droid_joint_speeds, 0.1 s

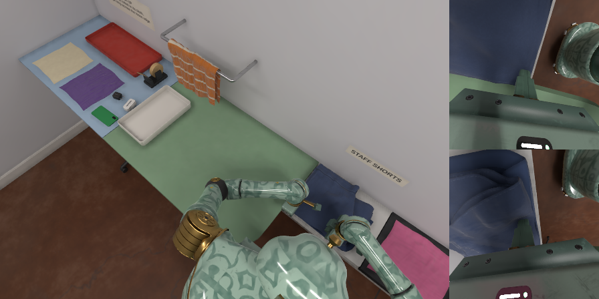R joints 60 31 -73 107 85 -96 10, 451 -76 40, 14 21 -97, -99 4 -13, 0. L joints 45 23 -55 107 81 -118 7, 446 78 34, 15 -14 -98, -99 4 -16, 0. Torso joints 319. Base. Camera -14 74 1129, 39 32 -86, 63 -77 -1

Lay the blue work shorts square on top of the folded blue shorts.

[-0.02, 0.06, 0.02, 0.03, 0.00, 0.03, -0.05, 1.00, 0.00, 0.00, 0.00, 0.00, 0.00, 0.00, 0.00, 1.00, 0.000, 0.000, 0.000, 0.00]
